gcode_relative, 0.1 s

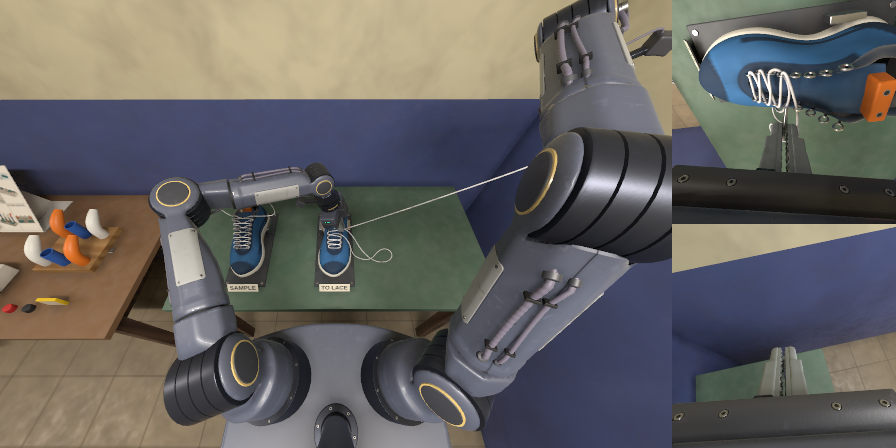R 439 -481 532, -9 -63 -77, -99 14 0, 3. L 484 -17 181, 0 -28 -96, 98 -20 6, 4. Base. Head 0 54. Camera 47 0 802, 59 0 -81, 0 -100 0

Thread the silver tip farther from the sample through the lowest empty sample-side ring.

T1 G91 G1 X0.0 Y0.0 Z0.0 A0.0 B0.0 C0.0 S0.0
T2 G91 G1 X1.9 Y2.7 Z-7.3 A0.1 B0.1 C0.7 S0.0
